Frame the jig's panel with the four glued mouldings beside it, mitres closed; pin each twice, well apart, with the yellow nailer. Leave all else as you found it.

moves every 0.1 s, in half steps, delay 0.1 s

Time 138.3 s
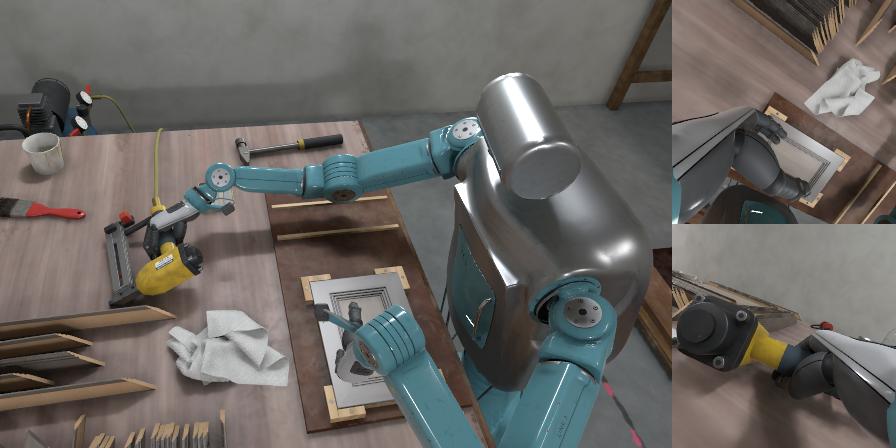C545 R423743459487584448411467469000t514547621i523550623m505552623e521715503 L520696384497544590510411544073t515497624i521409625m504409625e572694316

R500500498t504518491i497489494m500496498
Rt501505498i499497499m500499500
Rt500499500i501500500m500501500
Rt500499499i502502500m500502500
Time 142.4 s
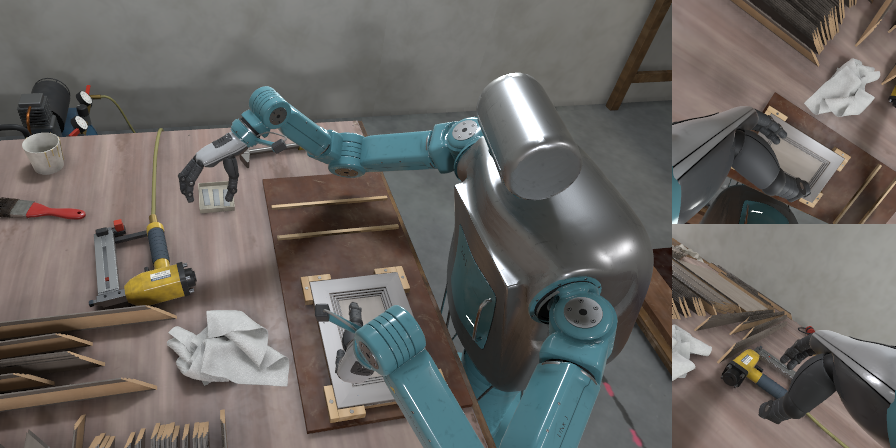C545 R450704472485594470409475467067t515506624i521587625m504587625e524713523 L520696384497544590510411544073t515497624i521409625m504409625e572694316

hold
hold
R498500500
hold
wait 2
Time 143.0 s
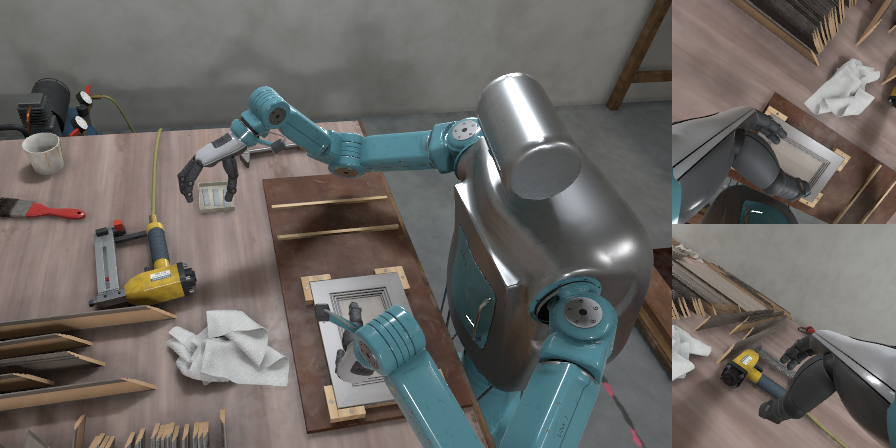C545 R449704472485594470409475467067t515506624i521587625m504587625e524713523 L520696384496544590510411544073t515497624i521409625m504409625e572694316

hold
hold
hold
hold
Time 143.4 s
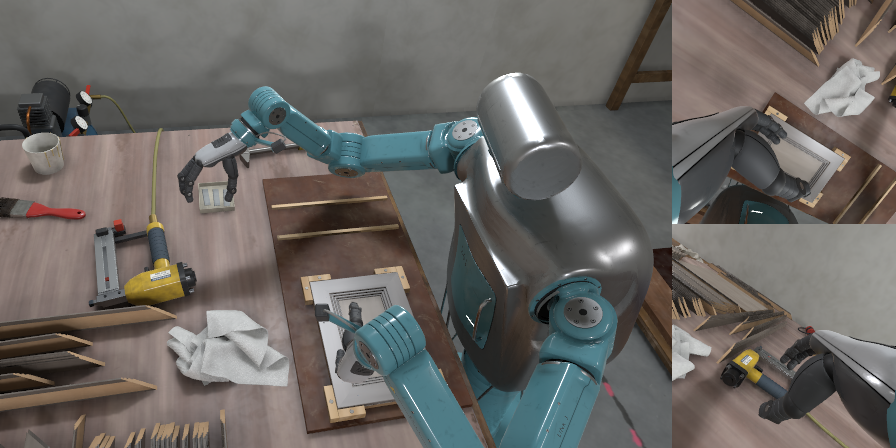C545 R449704472485594470409475467067t515506624i521587625m504587625e524713523 L520696384497544590510411544073t515497624i521409625m504409625e572694316

hold
hold
hold
hold
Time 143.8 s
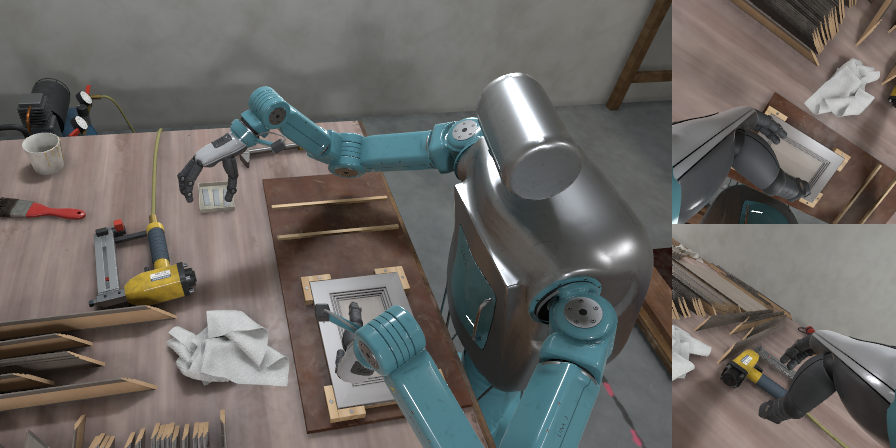C545 R449704472485594470409475467067t515506624i521587625m504587625e524713523 L520696384497544590510411544073t515497624i521409625m504409625e572694316

done
